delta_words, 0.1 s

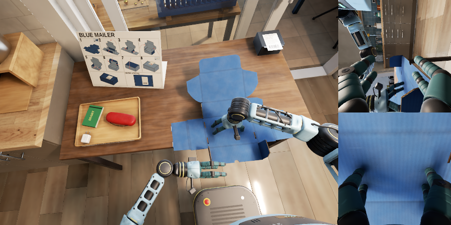R 200 844 275, 0 100 0, -100 0 -9, 112, tips 19 -66 131, 19 66 131, -19 66 131, -19 -66 131. L 125 776 72, 98 17 -2, -17 98 0, 74, tips 18 45 131, 19 -45 131, -19 -45 131, -19 46 131. Base. Camera 859, -9 91 40, 100 10 0

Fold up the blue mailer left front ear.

R right 1 down 7 tipaway 0 close 11t499502502i500497501m500496502r500505501 L right 5 up 9 away 17 tipaway 0 open 1t500500500i500499500m500500500r500500500
